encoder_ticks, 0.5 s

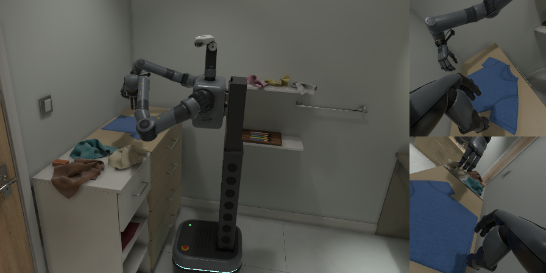R joints 45 68 -22 87 102 -82 -55, 620 -340 1121, 14 -4 -99, 28 96 0, 50, tips 17 14 123, 27 80 125, 6 80 124, -16 80 121. L joints 52 39 -35 122 78 -84 -1, 476 -21 1131, 0 0 -100, -20 98 0, 50, tips 17 -14 124, 27 -80 125, 6 -80 124, -16 -80 121. Torso joints 723. Base. Camera -64 1776 1735, 7 -92 -38, -99 -9 5
2560,2827,1800,3033,3213,1115,1423,50,17,14,123,27,80,125,6,80,124,-16,80,121,2641,2496,1649,3432,2934,1095,2035,50,17,-14,124,27,-80,125,6,-80,124,-16,-80,121,723,0,0,2048

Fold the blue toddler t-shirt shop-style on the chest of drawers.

2592,2766,1774,2948,3188,1119,1335,50,17,13,123,26,80,124,6,80,124,-16,80,121,2710,2346,1511,3369,2860,1140,2051,50,17,-14,124,26,-80,124,6,-80,125,-16,-80,121,723,0,0,2048
